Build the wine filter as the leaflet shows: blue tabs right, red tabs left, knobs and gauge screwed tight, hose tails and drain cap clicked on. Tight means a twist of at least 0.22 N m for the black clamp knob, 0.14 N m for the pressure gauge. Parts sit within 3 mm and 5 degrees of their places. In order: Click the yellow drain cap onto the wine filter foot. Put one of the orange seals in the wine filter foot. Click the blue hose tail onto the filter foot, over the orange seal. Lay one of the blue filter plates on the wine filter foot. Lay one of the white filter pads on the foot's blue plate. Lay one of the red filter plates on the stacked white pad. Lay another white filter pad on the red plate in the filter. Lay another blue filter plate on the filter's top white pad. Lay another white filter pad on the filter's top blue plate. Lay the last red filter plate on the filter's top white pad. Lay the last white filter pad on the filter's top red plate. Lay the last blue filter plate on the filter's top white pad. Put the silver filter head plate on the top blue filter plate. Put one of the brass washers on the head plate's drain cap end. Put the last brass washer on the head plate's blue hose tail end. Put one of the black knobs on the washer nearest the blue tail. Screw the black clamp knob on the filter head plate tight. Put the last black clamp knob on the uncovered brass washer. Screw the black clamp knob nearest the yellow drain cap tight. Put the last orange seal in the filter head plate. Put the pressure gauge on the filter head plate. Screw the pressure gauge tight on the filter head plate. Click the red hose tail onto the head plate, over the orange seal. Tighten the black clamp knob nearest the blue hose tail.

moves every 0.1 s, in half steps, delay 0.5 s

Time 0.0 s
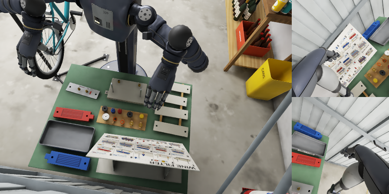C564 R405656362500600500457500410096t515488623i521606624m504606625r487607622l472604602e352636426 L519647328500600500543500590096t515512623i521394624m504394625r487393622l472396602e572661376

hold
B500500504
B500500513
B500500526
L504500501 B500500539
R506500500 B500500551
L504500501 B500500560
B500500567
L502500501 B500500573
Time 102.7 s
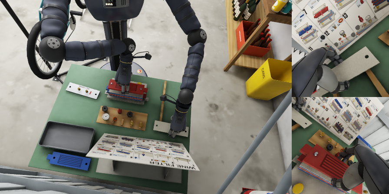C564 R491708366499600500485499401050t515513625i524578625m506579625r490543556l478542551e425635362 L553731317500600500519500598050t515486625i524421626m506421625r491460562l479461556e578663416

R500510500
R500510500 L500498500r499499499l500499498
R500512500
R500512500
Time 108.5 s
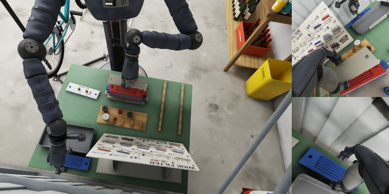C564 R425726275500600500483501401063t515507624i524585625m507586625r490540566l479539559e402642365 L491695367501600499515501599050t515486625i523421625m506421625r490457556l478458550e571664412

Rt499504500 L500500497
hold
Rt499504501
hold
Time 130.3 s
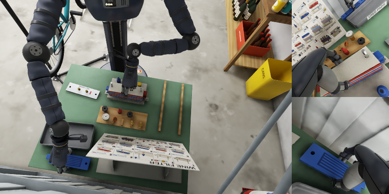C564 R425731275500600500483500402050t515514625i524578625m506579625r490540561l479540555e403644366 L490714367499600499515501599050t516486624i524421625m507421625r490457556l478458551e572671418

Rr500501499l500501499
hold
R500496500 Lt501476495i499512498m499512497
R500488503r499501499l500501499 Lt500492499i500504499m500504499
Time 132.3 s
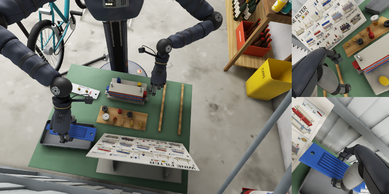C564 R438691305500600499483499401050t515514624i524578625m507579625r490543556l478542551e378615372 L531704367499600499515501599065t515493624i524413625m507413625r490459564l478461558e600651440

R566500580 L547492501
R566500580 L521496500
R565500581e559502480
R563500580e571500482
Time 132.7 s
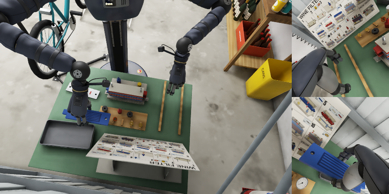C564 R453691323500600499483500401050t515514624i524578625m507579625r490543556l478542551e383614369 L553700366500600500514500599065t515493624i524413625m507413625r490460565l479461559e607640453

R566500580e575504483
R566500580e578508485
R564500579501500498500
R555512571
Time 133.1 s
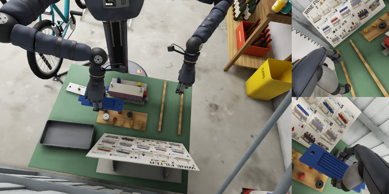C564 R467691340500600500483500401050t515514624i524578625m507579625r490543556l478542551e395615365 L559699366500600500514500599065t515493624i524413625m507413625r490460566l479461559e608638456

R547522559
R533534541
R519540524e536524501
R508534509
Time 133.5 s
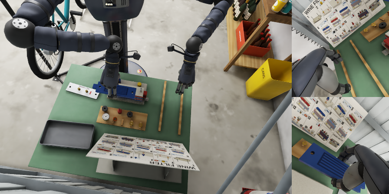C564 R481691357501600500483500401050t515514624i524578625m507579625r490543556l478542551e411616361 L559699366500600500514500599065t515493624i524413625m507413625r490460566l479461559e608638456

R503522503
R499510502
hold
hold
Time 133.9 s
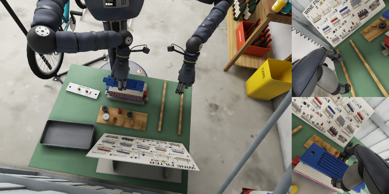C564 R489698366501600500483500401050t515514624i524578625m507579625r490543556l478542551e423622361 L559699366500600500514500599065t515493624i524413625m507413625r490460566l479461559e608638456

hold
R500500500
R500502500499500502500
R499506502
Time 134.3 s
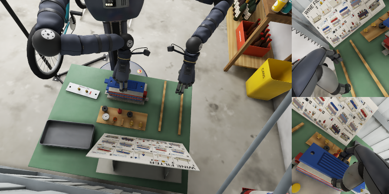C564 R489701367501600500483500401050t515514624i524578625m507579625r490543556l478542551e424624361 L559699366500600500514500599065t515493624i524413625m507413625r490460566l479461559e608638456

R500508503496500502500t504531493i498483497
R500508500
R500508500
R500508500 L500500500
R499508502
R499514502
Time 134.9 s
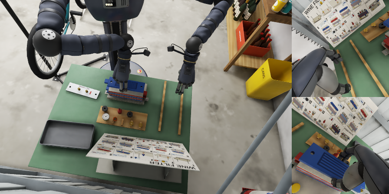C564 R489702367500600499483500401050t515514624i524578625m507579625r490543556l478542551e425625361 L559699366500600500514500599065t515493624i524413625m507413625r490460566l479461559e608638456

R499518502
R499522502t501531493m500486497
R499526502
R499532502
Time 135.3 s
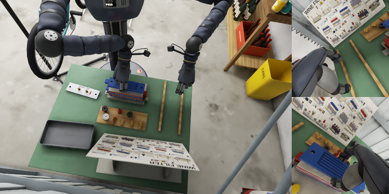C564 R489703367500600498483498401050t516513624i523578625m506578625r490543556l478542551e425626361 L559699367500600500514500599065t515493624i524413625m507413625r490460566l479461559e608638456

R499536502
R499534502
R499532502 L501500498
R500514500t501517495i500488498m499488497 L500498500
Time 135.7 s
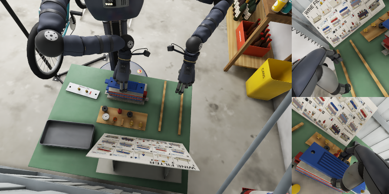C564 R489703367500600497483497401050t516513624i523578625m507578625r490543556l478542551e425626361 L559699367500600500514500599065t515493624i524413625m507413625r490460566l479461559e608638456

R499512504t500511498i499486498m499489498
R499514504t500511497i499486497
R499516507t500512496
R501518508t501514495m500493497
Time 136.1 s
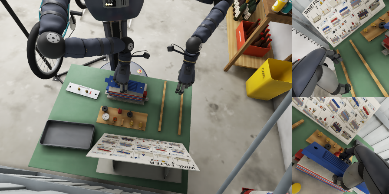C564 R489708367500600498483498401015t517536620i522567623m507567622r490543555l478542551e426630362 L559699366500600500514500599065t515493624i524413625m507413625r490460566l479461559e608638456

R501516508t501513496i499488496
Rt501514496i499490497m500493497
hold
hold
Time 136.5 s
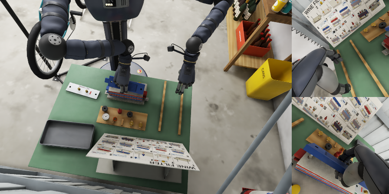C564 R489710366499600498484498401012t516537620i523565624m506563623r490544555l478542551e426631362 L559699366500600500514500599065t515493624i524413625m507413625r490460566l479461559e608638456

R501512508t501511497i499491498m500494498
R502510507t501510497i500492498m500495498e504502501
R500506506503500497500t500509498i500493498m500496498
R502500504t500508498 L502500501
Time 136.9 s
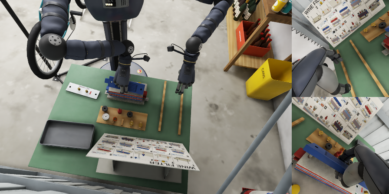C564 R489710366498600498484498401012t516537620i523564624m506563623r490543554l478542550e426631362 L559699367500600500514500599065t515493624i524413625m507413625r490460566l479461559e608638456

R502494501t500507498
R500488500501502496500t500507498i499493498m499496498
R500480500t500507499m499497499
R500474500501500498500t501509499i499490498m500493498
R500470500i499490498 L498500499
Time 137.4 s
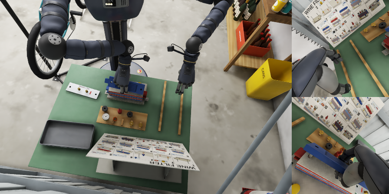C564 R489710366498600499485499401013t517536621i523565624m506563623r490544555l478542550e426630362 L559699366500600500514500599065t515493624i524413625m507413625r490460566l479461559e608638456

R500468500i499490498m500494498
R496462499t500507499i499490498m499495499e491472498 L500500500
R490460497m499495499
R474466491i499490497
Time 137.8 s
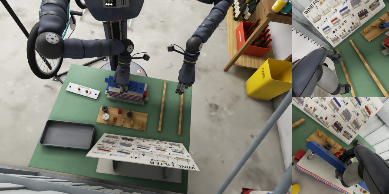C564 R489706366500600500485500401008t516539620i523564624m506561623r490544555l478542551e425628361 L559699367500600500514500599065t515493624i524413625m507413625r490460566l479461559e608638456

R458476485
R442488479t500507498i499488497m500494498
R434498475e431482504
R431502476
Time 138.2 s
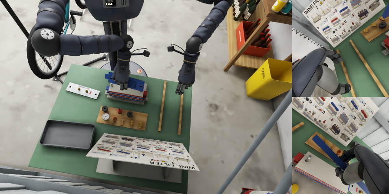C564 R488699365500600500484500401002t517543620i523561625m506557624r490543555l478542551e422622361 L559699366500600500514500599065t515493624i524413625m507413625r490460566l479461559e608638456

R431502476
R431502476
R431502476e425488520
R431502476e427488524
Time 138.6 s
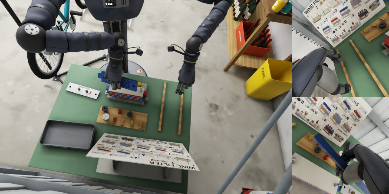C564 R479696362500600500485500401001t517543621i524560625m506556624r490543555l478542551e413620361 L559699366500600500514500599065t515493624i524413625m507413625r490460566l479461559e608638456

R431502476e428492528
R431502476e427496533
R431502476e430492535
R431504476
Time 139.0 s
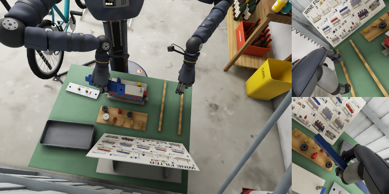C564 R462696356500600500485500401000t517542621i524560625m506556624r490543555l478542551e393617365 L559699366500600500514500599065t515493624i524413625m507413625r490460566l479461559e608638456

R431504476
R433504474e429518550
R434506475
R437512478t501507497i498488495m500496497
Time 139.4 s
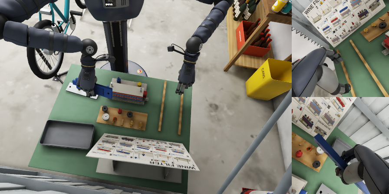C564 R447697351500600500485500401000t517542621i524560625m506556624r490543555l478542551e377615372 L559699366500600500514500599065t515493624i524413625m507413625r490460566l479461559e608638456

R442520479
R452532483e466524534 Le500500500
R462540486e478532526
R474548491e491526511
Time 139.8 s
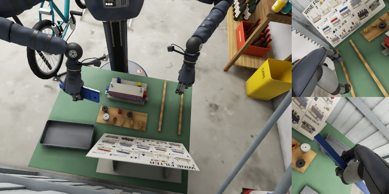C564 R433698345500600500485500401000t517542621i524560625m506556624r490543555l478542551e363617382 L559699366500600500514500599065t515493624i524413625m507413625r490460566l479461559e608638456

R481552494e500518500
R491554498
R497552500
R500550500
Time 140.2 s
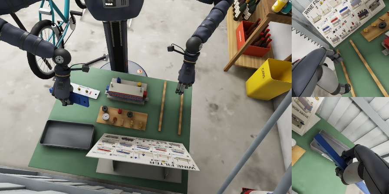C564 R422705342500600501485501401000t517543620i524559625m506555623r490543555l478542551e356622389 L559699366500600500514500599065t515493624i524413625m507413625r490460566l479461559e608638456

R500548500
R500536500
R500522500
R500510500
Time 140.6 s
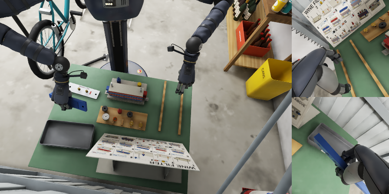C564 R419716341500600500485500401000t517543620i524559624m506555623r490543555l478542551e357627388 L559699366500600500514500599065t515493624i524413625m507413625r490460566l479461559e608638456

hold
hold
hold
R500500500
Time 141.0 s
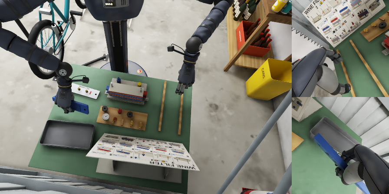C564 R419724341500600500484500401000t517543620i524559624m506555623r490543555l478542551e359631386 L559699366500600500514500599065t515493624i524413625m507413625r490460566l479461559e608638456

R501504498500498500500
R503510497499496502500
R503514497500496503500e512502489
R504516495500496503500e513502488
R505516494500494503500
R504516495500494503500
